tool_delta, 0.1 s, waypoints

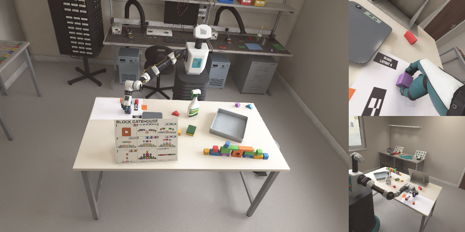R -269 1235 1518, 0 100 0, -11 0 -99, 31, tips 15 23 124, 24 68 125, 6 69 125, -10 40 63, -21 40 57. Base. Camera 1256, 6 63 77, 100 -10 0

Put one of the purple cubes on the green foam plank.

R500500487500500500485t501512497i499494498m500495498r500500497l501501498 B500499499
